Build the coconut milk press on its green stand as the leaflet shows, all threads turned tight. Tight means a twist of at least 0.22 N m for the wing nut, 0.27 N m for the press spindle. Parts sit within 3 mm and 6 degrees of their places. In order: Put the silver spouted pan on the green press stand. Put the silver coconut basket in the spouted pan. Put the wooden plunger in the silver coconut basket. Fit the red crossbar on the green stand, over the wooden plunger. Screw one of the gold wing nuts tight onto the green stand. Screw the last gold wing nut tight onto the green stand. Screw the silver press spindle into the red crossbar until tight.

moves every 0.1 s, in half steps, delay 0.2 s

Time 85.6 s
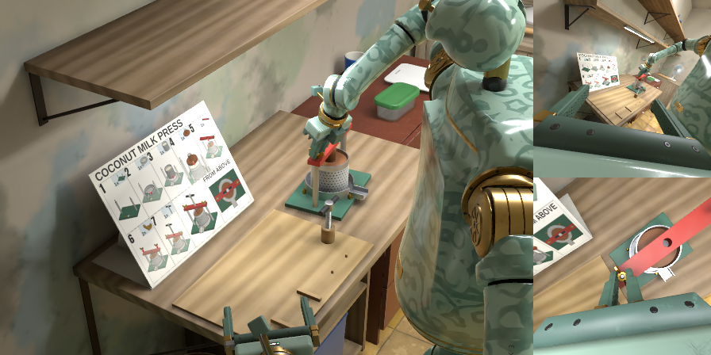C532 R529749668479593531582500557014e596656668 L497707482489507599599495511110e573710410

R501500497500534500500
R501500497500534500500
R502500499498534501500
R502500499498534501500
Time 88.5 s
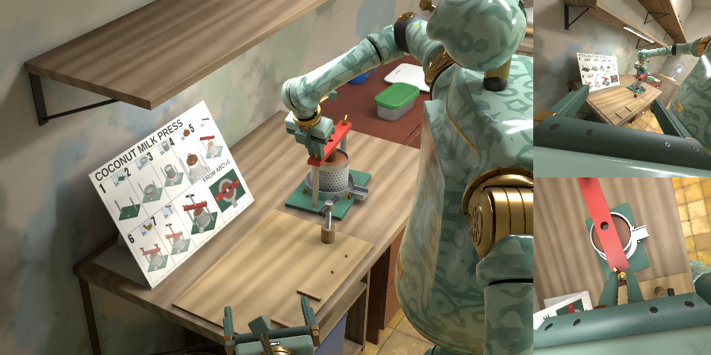C532 R530749668521593531583501444015e582670668 L497706482490507599599495511110e573710410

hold
hold
hold
hold
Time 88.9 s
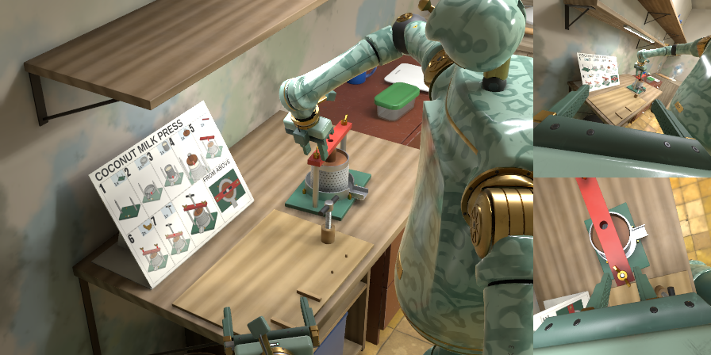C532 R529750668522593531581500442040e582670668 L497707482489506599599495511110e573710410

hold
R497478492
R497460480497502503500
R503472453491508510500
R514498428484512514503
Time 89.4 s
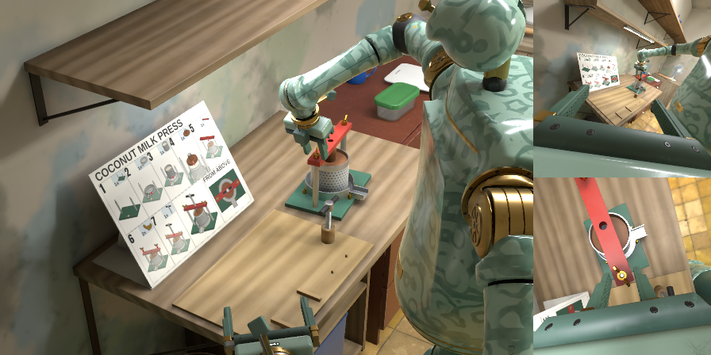C532 R529747666522593530581500442040e582669668 L497707482490507599599495511110e573710410

R518522416479514518500
R517536414477516518500
R516544415477516518500
R515542419479516518500
